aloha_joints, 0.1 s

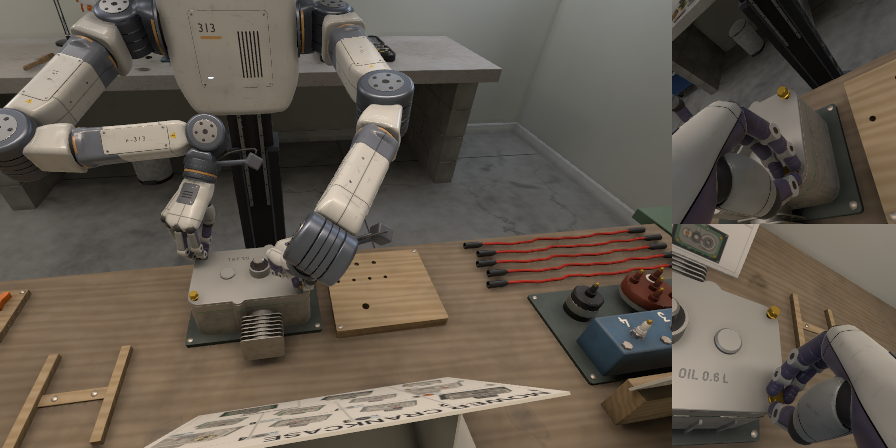R joints 65 28 -90 123 28 -110 112, 454 -83 116, 5 -3 -100, 90 -42 6, 2, tips 13 38 124, 23 54 125, 6 55 124, -10 43 56, -23 42 51. L joints 80 11 -94 41 117 -106 -132, 566 104 117, -4 -2 -100, 96 26 -5, 0, tips 18 -41 123, 24 -55 124, 5 -55 123, -10 -43 56, -23 -42 51. Torso joints 783. Base. Camera 991 80 604, -76 14 -63, 16 99 3
[1.393, 0.184, -1.649, 0.723, 2.045, -1.842, -2.310, 0.00, 0.018, -0.041, 0.123, 0.024, -0.055, 0.124, 0.005, -0.055, 0.123, -0.010, -0.043, 0.056, -0.023, -0.042, 0.051, 1.138, 0.493, -1.578, 2.144, 0.493, -1.918, 1.956, 0.02, 0.013, 0.038, 0.124, 0.023, 0.054, 0.125, 0.006, 0.055, 0.124, -0.010, 0.043, 0.056, -0.023, 0.042, 0.051, 0.783, 0.000, 0.000, 0.000]

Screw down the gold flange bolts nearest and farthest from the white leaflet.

[1.386, 0.180, -1.652, 0.719, 2.045, -1.842, -2.311, 0.00, 0.016, -0.044, 0.122, 0.023, -0.054, 0.124, 0.006, -0.055, 0.124, -0.010, -0.043, 0.056, -0.021, -0.041, 0.052, 1.137, 0.492, -1.581, 2.136, 0.492, -1.912, 1.953, 0.01, 0.015, 0.039, 0.124, 0.023, 0.056, 0.125, 0.006, 0.055, 0.124, -0.010, 0.042, 0.059, -0.021, 0.041, 0.053, 0.782, 0.000, 0.000, 0.000]
